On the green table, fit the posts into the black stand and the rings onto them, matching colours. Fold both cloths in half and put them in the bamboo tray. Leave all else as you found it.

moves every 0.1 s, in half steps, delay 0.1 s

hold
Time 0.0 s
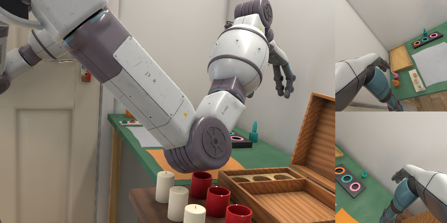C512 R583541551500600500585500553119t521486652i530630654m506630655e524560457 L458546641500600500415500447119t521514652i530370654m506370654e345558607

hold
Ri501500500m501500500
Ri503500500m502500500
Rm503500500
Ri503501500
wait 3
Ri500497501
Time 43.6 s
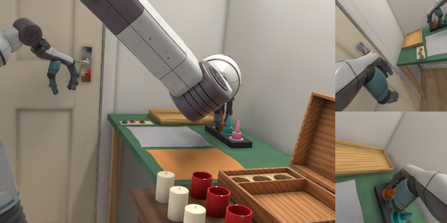C512 R560585620500600500548500588032t521532653i534584654m509585654e525535484 L408565624508599512441514420058t522481653i530403655m506403655e300557537

Rt500489500i500510500m500506500
R500498500t500492500i500507500
R500486500t500498501
R500466500t500502501i500500501e514486497
R500436502t500504500i500497500
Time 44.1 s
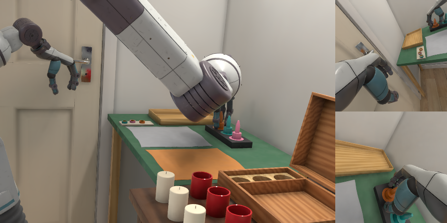C512 R560583620500600500548500588051t521522653i533595654m509591654e525535484 L408565624508599512441514420058t522481653i530403655m506403655e300557537

R500414498i501496500
R493410483t500502500
R484420468i500498500
R481450463
R484478466
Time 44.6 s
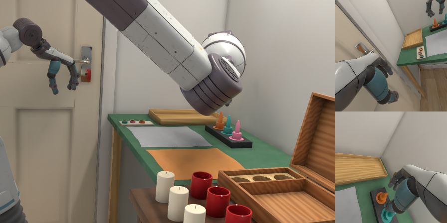C512 R557562615501600501548499588044t521526653i534590654m509591654e531530479 L408564624508599512441514420058t522481653i530403655m506403655e300557537

R490496481
hold
hold
hold
hold
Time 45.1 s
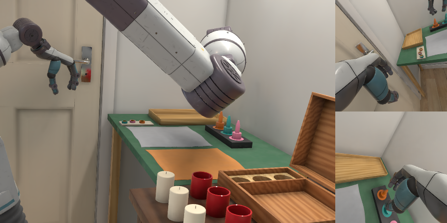C512 R556561613500600500548500588044t521526653i533590654m509591654e531530477 L408565624508599512441514420058t522481653i530403655m506403655e300557537

Rt500496501i499506502m500495498
Rt500484502i496519503m499480485
R500500500t500471501i495531501m499465461
Rt500467498i491528498m500471450
Rt501475496i493521495m501485457
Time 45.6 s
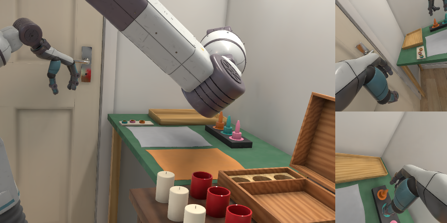C512 R556561613500600500548500588069t521499655i528620656m507557617e531530477 L408564624508599512441514420058t522481653i530403655m506403655e300557537

Ri494510497
Ri497505498m500500491
Rm500500497
hold
hold
R488502502t500509502i500497501
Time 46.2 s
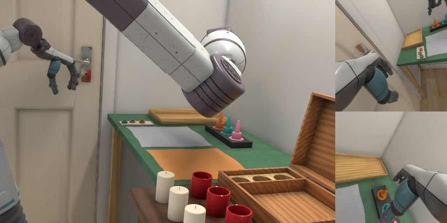C512 R556561613500600500548500588086t522486652i522630653m508554593e531530477 L408564624508599512441514420058t522481653i530403655m506403655e300557537

R474502505t500513502i500493502
R459504510t500515501i500490502
R449504511502500500500t499512500i499490501
R437506514t499510500i499491500e486514511
R430506515t500510500i500491500e484514515
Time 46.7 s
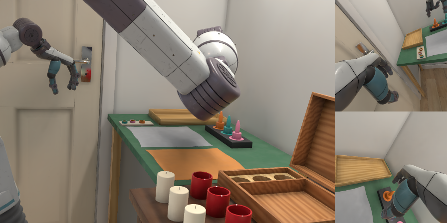C512 R545562615500600501548499588061t521504653i521616655m508554593e528533479 L408565624508599512441514420058t522481653i530403655m506403655e300557537

R426504518t500510497i500490500
R424504518t501511490i500489498
R424506518502500498500t502511483i500490493
R424506516t503509483i502490488
R424506516t502507489i503491484
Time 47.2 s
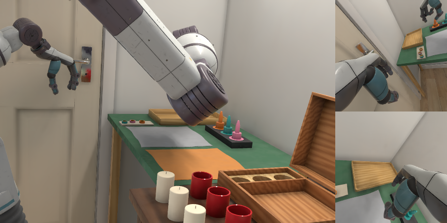C512 R525563620501600502548498588034t524522638i522599648m508554593e522539484 L408565624508599512441514420058t522481653i530403655m506403655e300557537

R424504516t500507495i503491487
R424506518i502491493
R424508518500500500500t499505500i501491498e474514525
R424506518502500500500t500505500i500497499
R426508516i500497499
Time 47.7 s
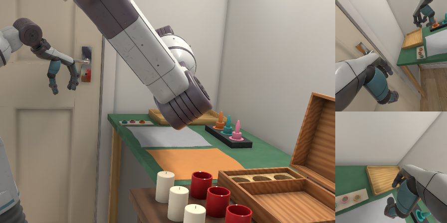C512 R505565625502600503548497588019t524531633i525585635m508554593e514543491 L408565624508599512441514420058t522481653i530403655m506403655e300557537

R426518516t501500499i501494498m500500498
R432526515t500497500i500499500m500500499
R443540512t500500501i500500501
R457550510502500500500t500505499i500496499m500500499
R470554505t500501500i500500501m500500501e479516494
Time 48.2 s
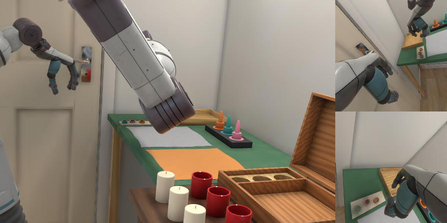C512 R489574629502600503548497588016t524532634i526583635m508554592e505549495 L408565624508599512441514420058t522481653i530403655m506403655e300557537

R478550504t500501500i500501500e484512493
R490540502
R494534499
R500516500
hold
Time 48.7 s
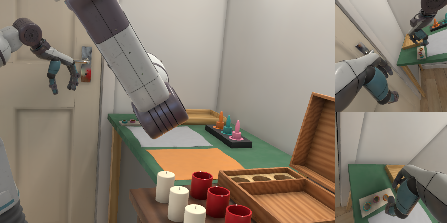C512 R486583630502600503548496588016t524533634i526584635m508554593e502551494 L408565624508599512441514420058t522481653i530403655m506403655e300557537

hold
hold
R502508500
R502518500
R500534500
R500542500
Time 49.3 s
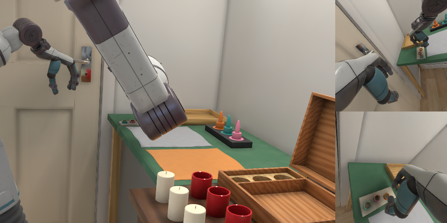C512 R486587630502600503548496588016t524533634i526584635m508554593e501552493 L408565624508599512441514420058t522481653i530403655m506403655e300557537

R500540500498500500500
R500528500t500501500i500498500
R500518500t500505500i500495500
R502516500
R502508500i501495500
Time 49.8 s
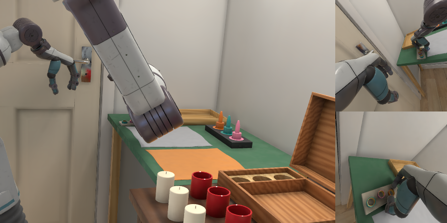C512 R486594630502600502548497588012t524536634i526581635m508554593e499553492 L408565624508599512441514420058t522481653i530403655m506403655e300557537

R500504500i501495500
hold
Rt500499499i500499499
Rt501504497i501495497m500500497
Rt501510495i501490495m500499496
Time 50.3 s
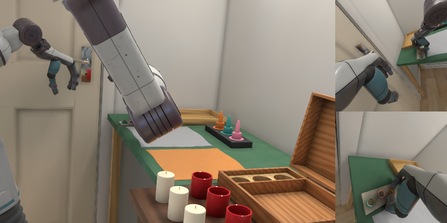C512 R486594630501600502548497588008t524537632i527577634m508554592e499553492 L408565624508599512441514420058t522481653i530403655m506403655e300557537

Rt502511495i502489495
Rt502512496i502488496m500500496
Rm500500496
Rt501511496i501490496m500500496
Rt501512495i502489495m500500496
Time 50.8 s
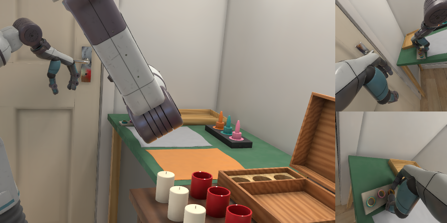C512 R486594630502600503548497588006t524538632i527575634m508554586e499553492 L408564624508599512441514420058t522481653i530403655m506403655e300557537

Rm500500496
R500500500m500500496
R500492500m501500496
R500480500e511492504
R500460500t501509497i501492497m500501498
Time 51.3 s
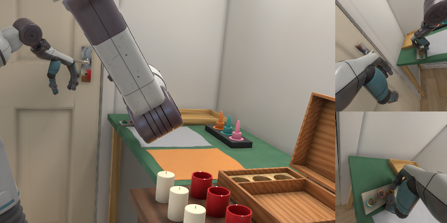C512 R486593630501600503548497588005t524538632i527575634m509554580e499553492 L408565624508599512441514420058t522481653i530403655m506403655e300557537

R502440500t501505498i500496498m500502499
R504422499
R512408500i501495498
R536414499t501507497i501494497e535470514
R560432495t501508497i501493497e545466504
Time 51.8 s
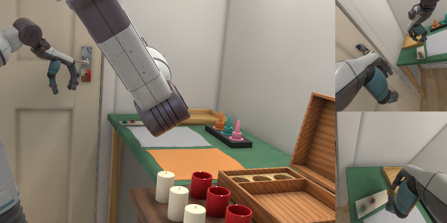C512 R489572629502600503548496588006t525539633i527574635m509556579e505548496 L408564624508599512441514420058t522481653i530403655m506403655e300557537

R586460492t501510496i502492496
R598484490
R602496491500500500500t501512495i502489495
R602500491t501513495i502487495
R602500489t501514494i502487494
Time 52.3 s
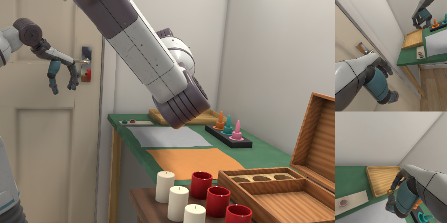C512 R514567627502600503548497588006t525539633i527574635m509556579e516541491 L408564624508599512441514420058t522481653i530403655m506403655e300557537

R602500489
R604500489e539472479
R604502489
R604500489
R600500490
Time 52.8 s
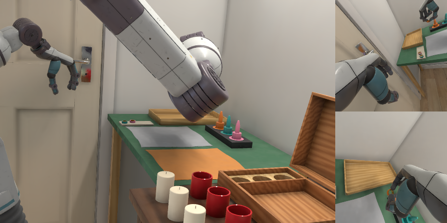C512 R539567624502600503548497588006t525539633i527574636m509556579e524536486 L408564624508599512441514420058t522481653i530403655m506403655e300557537

R598506490
R590512492
R564518494
R534520496
R512516498
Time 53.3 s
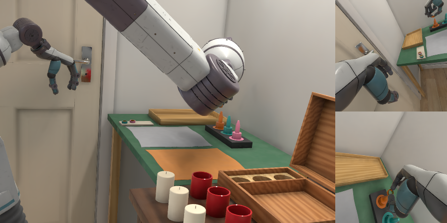C512 R561570621501600503548497588006t525539633i527574636m509556579e529531484 L408564624508599512441514420058t522481653i530403655m506403655e300557537

hold
R500500500500500498500
R500500500
R500502500
R502508500
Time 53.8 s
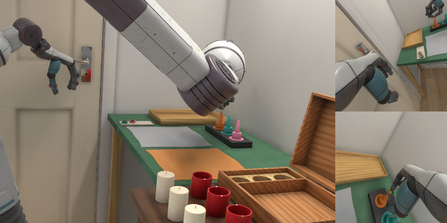C512 R562571621502600503548497588006t525539633i527574636m509556579e529531484 L408564624508599512441514420058t522481653i530403655m506403655e300557537

R504516499
R502522500
R502526500
R500530500
R500530500
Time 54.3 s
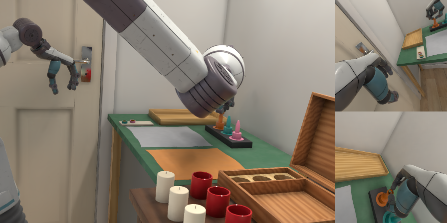C512 R562576621502600502548497588006t525539633i527574636m509556579e528532484 L408565624508599512441514420058t522481653i530403655m506403655e300557537

R500530498
R500528498
R500526500
R500520500
R500512500
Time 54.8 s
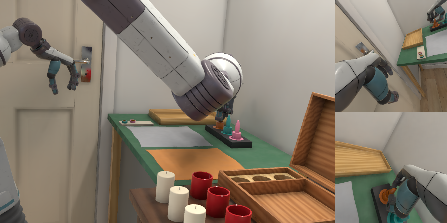C512 R562583621502600502548497588006t525539633i527574636m509556579e526535484 L408564624508599512441514420058t522481653i530403655m506403655e300557537

hold
hold
Rt501507497i501493496
R500502500t500500501i500499500
Rt500499500i500501500
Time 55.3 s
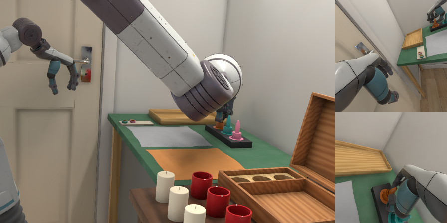C512 R562584621502600503548497588006t525539633i527574635m509556579e526535484 L408565624508599512441514420058t522481653i530403655m506403655e300557537

hold
Rt500498500i500501500
Rt500498500i500501500
Rt500494500i499505499m500500501
Rt500491501i499509499m500499506
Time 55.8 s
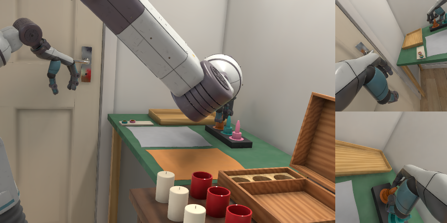C512 R562584621502600503548497588010t524536633i526577636m509556579e526535484 L408564624508599512441514420058t522481653i530403655m506403655e300557537

Rt500495500i499507500m500498509
R500496500t499500500m500498509e508494499
R500482500t500503499m499500507e510490498
R498462500t500502500m499501505
R484436501500496500500
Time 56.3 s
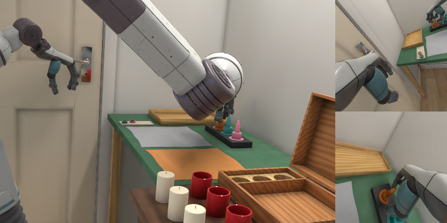C512 R562581621502600503548497588016t524532633i525584635m509554590e527534483 L408564624508599512441514420058t522481653i530403655m506403655e300557537

R462422501500494500500m500500502
R431434502500490500500
R405460503500488502500
R389484502498486502500
R387494502498484500500e486514501
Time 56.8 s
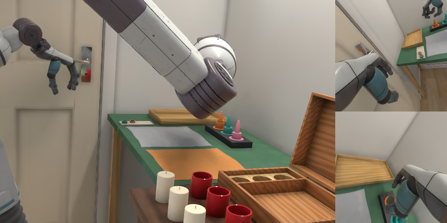C512 R546567621502600504541496591016t524533633i525584636m508554592e528533482 L408565624508599512441514420058t522481653i530403655m506403655e300557537

R387500502498484500500e485514505
R387500502500484502500
R387502502500484502500
R387500502498484502500
R387500502498486502500
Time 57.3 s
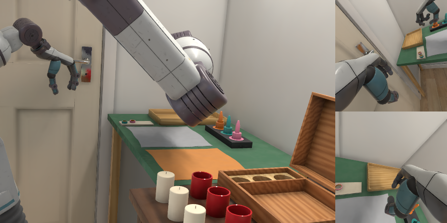C512 R513566623502600504526496597016t524533633i525584636m508554592e522539484 L408564624508599512441514420058t522481653i530403655m506403655e300557537

R389500502500486500500
R389500502500484500500
R389502502498484502500e474514525
R389510502498484502500e472514525
R395522503500486500500
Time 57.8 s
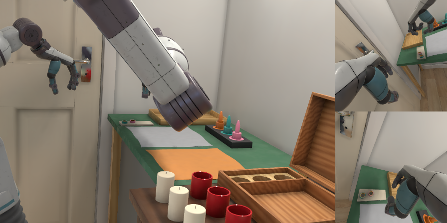C512 R486567624501600503514497599016t524533633i525584636m508554592e515543489 L408564624508599512441514420058t522481653i530403655m506403655e300557537

R415550501500488500500
R441574501500492502500
R469570500500496502500
R492548499
R502524500
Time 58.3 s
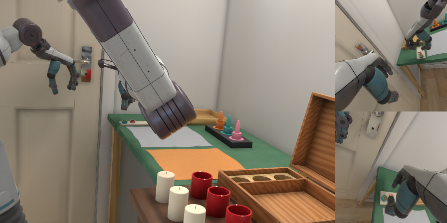C512 R469581624501600503506497600016t524533633i525584636m508554592e507549490 L408565624508599512441514420058t522481653i530403655m506403655e300557537

hold
R500500500
hold
R500502500
R500508500
R500518500
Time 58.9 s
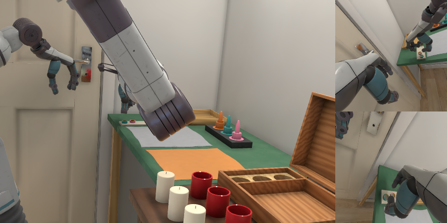C512 R469583624501600504506496600016t524533633i525584636m508554592e506550489 L408564624508599512441514420058t522481653i530403655m506403655e300557537

R500534502
R502544502
R500540500
R500528500t500501500i500498500
R500520500t500504500i501495500
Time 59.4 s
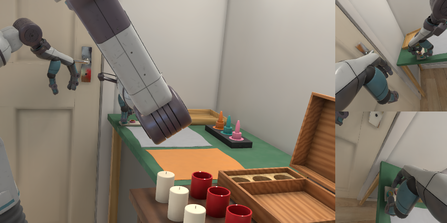C512 R469592624501600503506497600016t524533633i525584636m508554592e504552488 L408565624508599512441514420058t522481653i530403655m506403655e300557537

R500516500i501495500e502498500
Rt500504500i501495500
Ri500495500
Ri500495500
Rt500502500i500498500
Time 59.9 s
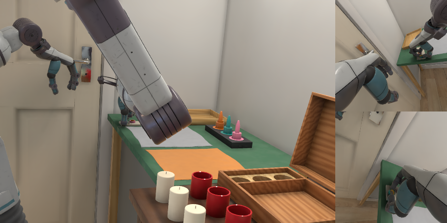C512 R469594625501600504506496600008t524537633i526577635m508554592e504552487 L408565624508599512441514420058t522481653i530403655m506403655e300557537

Rt501502498i501496498m500500499
Rt501507496i502492496m500500496
Rt501511495i502488494
Rm500500496
Rt501512496i502487495m500500496
Rm500500496
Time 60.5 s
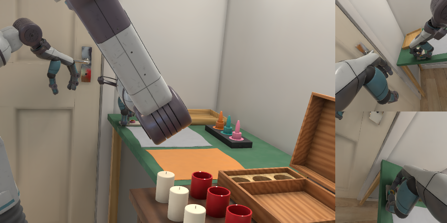C512 R469594625501600504506496600006t524538632i527575634m508554588e504552487 L408565624508599512441514420058t522481653i530403655m506403655e300557537

Rt501513495m500500496
Rm500500496
hold
R500494498m500500496
R500482500
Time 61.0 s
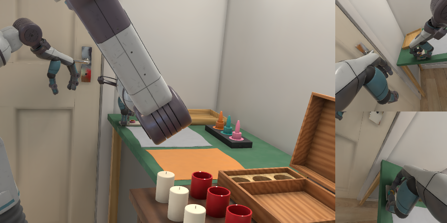C512 R469594625501600504506496600006t524539633i527575635m508554582e504552487 L408565624508599512441514420058t522481653i530403655m506403655e300557537

R500458502
R502438500i502487493m500501498
R504418499
R512408498498502500500
R538414495498506500500
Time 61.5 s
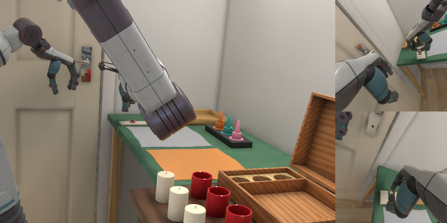C512 R470576624501600504507496600006t524539633i527574636m508555578e508548490 L408564624508599512441514420058t522481653i530403655m506403655e300557537

R565434488498510500500
R587462484500514500500e543476480
R596484482500514500500e539480468
R602498481498516500500e534484463
R602498481500516500500
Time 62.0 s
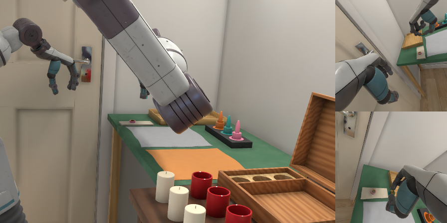C512 R490567620501600503517497599006t524539633i527574636m508555578e515544486 L408565624508599512441514420058t522481653i530403655m506403655e300557537

R602500481500516500500
R602502481500516498500
R602500481500516498500
R600502480500516500500
R602500481500516500500
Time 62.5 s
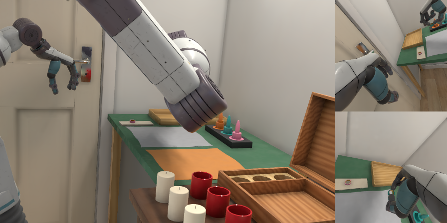C512 R520567614501600503533497594006t524539633i527574636m508555578e524539476 L408564624508599512441514420058t522481653i530403655m506403655e300557537

R602500481500516498500
R602500481500516498500e526480477
R600502480500516500500
R602500479500516500500
R600500482500514498500
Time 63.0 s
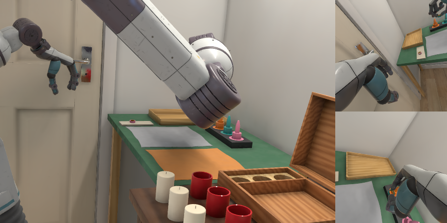C512 R544567609501600503545497589006t524539633i527574636m508555578e529535471 L408565624508599512441514420058t522481653i530403655m506403655e300557537

R598504482500514498500
R589512484500514498500
R563518488502510498500
R535520494502506500500
R513514496
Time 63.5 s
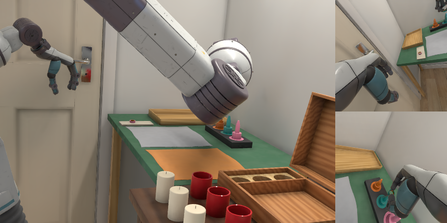C512 R567570605502600503555497584006t524539633i527574636m508555578e531532468 L408565624508599512441514420058t522481653i530403655m506403655e300557537

hold
R500500500500500498500
hold
R498504500
R498510500
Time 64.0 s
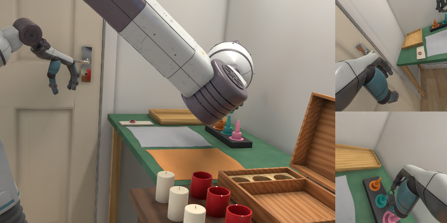C512 R567571604502600503555497583006t524539633i527574636m508555578e531532468 L408564624508599512441514420058t522481653i530403655m506403655e300557537

R498516498t503512495
R498524498
R498528500
R500530500
R500528500
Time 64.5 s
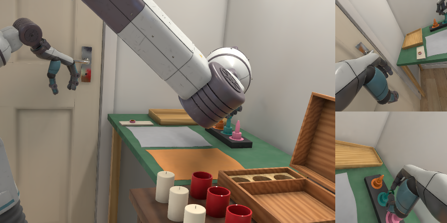C512 R567576604502600502555497583006t525538633i527574635m508555578e530534468 L408565624508599512441514420058t522481653i530403655m506403655e300557537

R500530500
R498530500
R500526500
R500520500e498500498
R500510500
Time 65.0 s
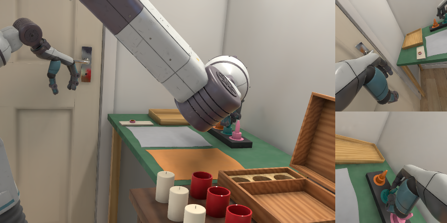C512 R567584604502600502555497583006t525538633i527574635m508555578e528536468 L408564624508599512441514420058t522481653i530403655m506403655e300557537

hold
hold
hold
hold
R500502500t501510496i502490494
Rt500503499i501497498
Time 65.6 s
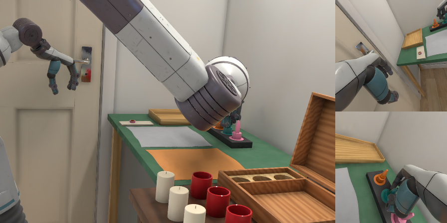C512 R567584604502600503555497583006t525538633i527574635m508555578e528536468 L408565624508599512441514420058t522481653i530403655m506403655e300557537

Rt500499500i500501500
hold
R500500500t500498500
R500500500t500498500i500501500
Rt500496500i499503500
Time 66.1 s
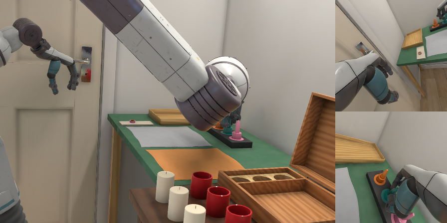C512 R566584604502600502555497583008t525537633i527576636m508555578e528536468 L408565624508599512441514420058t522481653i530403655m506403655e300557537

Rt500493500i499509499m500499504
Rt500495501i499508500m500499507
Rt499499501i499505500m500501509
R500494500t499502500i500501500m500500508
R500480500m500500507
